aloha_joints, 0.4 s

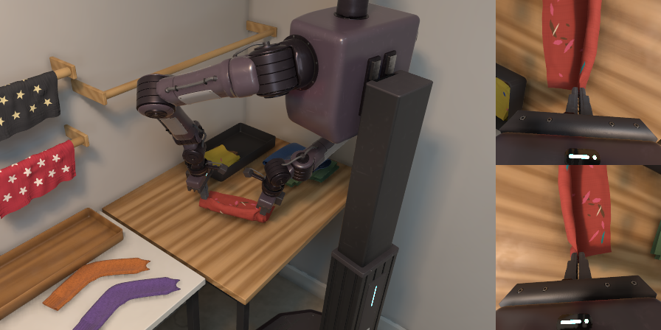R joints 15 12 -94 88 25 -80 38, 253 56 858, 32 -8 -94, 47 -85 23, 2. L joints 69 35 -122 82 -31 -6 -16, 442 160 859, 8 -22 -97, -47 85 -23, 2. Torso joints 943. Base. Camera -626 895 1822, 63 -55 -54, -64 -77 3
[1.201, 0.617, -2.138, 1.432, -0.538, -0.107, -0.280, 0.02, 0.264, 0.206, -1.637, 1.528, 0.437, -1.392, 0.668, 0.02, 0.943, 0.000, 0.000, 0.000]

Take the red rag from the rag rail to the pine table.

[1.113, 0.702, -2.160, 1.403, -0.382, -0.078, -0.398, 0.00, 0.257, 0.023, -1.728, 1.275, 0.460, -1.379, 0.726, 0.00, 0.943, 0.000, 0.000, 0.000]
